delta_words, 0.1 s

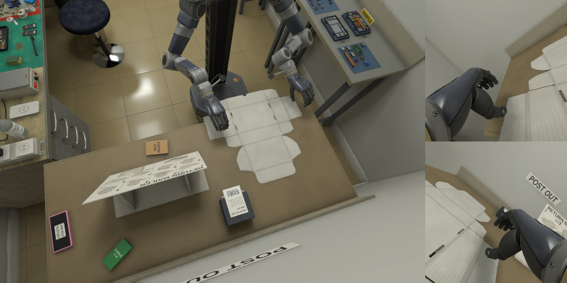R 73 909 432, 24 87 -43, 42 -50 -76, 61, tips 15 9 125, 21 84 126, 4 84 125, -12 85 122, -28 87 109. L 467 908 555, 32 85 -42, -51 53 68, 60, tips 15 -9 124, 21 -84 125, 4 -84 125, -12 -85 122, -27 -87 110. Base. Camera 983, 3 94 35, 100 -3 0

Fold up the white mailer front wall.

R right 15 down 1 near 17 tipaway 5 open 1t500500500i500500500r500500500l500500500 L left 21 up 2 away 12 tipnear 1 cw 3 tipright 1 close 8t500495500i500505500m500508500r500508500l500507500
